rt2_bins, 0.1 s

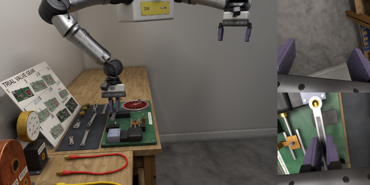R 336 -456 90, 24 -19 -95, -62 -78 0, 12. L 572 6 344, 2 -15 -99, -94 -35 3, 94. Base. Camera 1132 -890 450, -78 55 -31, 59 80 -6

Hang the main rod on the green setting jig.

0 127 148 128 127 128 125 255 128 128 128 128 128 128 0 128 128 128
